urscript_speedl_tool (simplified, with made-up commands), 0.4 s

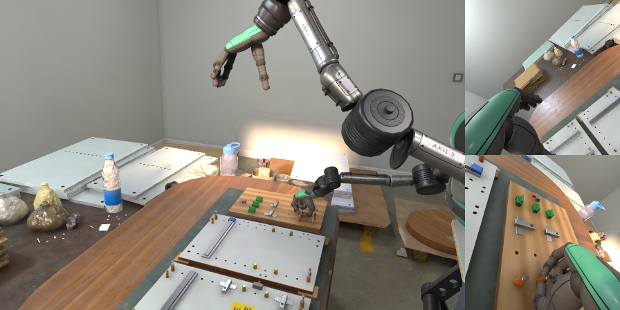R 286 672 1210, 1 100 1, -63 0 77, 0, tips 18 34 106, 19 56 108, 7 43 67, -10 40 59, -21 39 54. L 28 117 852, 0 100 0, 90 0 -44, 96, tips 15 12 123, 21 -106 124, 4 -106 125, -13 -107 122, -28 -104 102. Base. Camera 884, 1 33 94, 100 -2 0

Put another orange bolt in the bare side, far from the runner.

right: speedl(in_tool([-0.001, 0.001, -0.063, 0.00, 0.00, 0.00]), a=5)
right: rq_move(254)
right: set_thumb([0.000, 0.000, 0.000])
right: set_index([0.000, 0.000, 0.000])
right: set_middle([0.000, 0.001, -0.007])
right: set_ring([0.000, 0.002, -0.002])
right: set_little([-0.001, 0.003, -0.001])
left: speedl(in_tool([0.000, 0.000, 0.000, 0.00, 0.00, 0.00]), a=5)
left: rq_move(0)
left: set_thumb([0.000, 0.000, 0.000])
left: set_index([0.000, 0.000, 0.000])
left: set_middle([0.000, 0.000, 0.000])
left: set_ring([0.000, 0.000, 0.000])
left: set_little([0.000, 0.000, 0.000])
set_base([0.000, 0.000, 0.000])
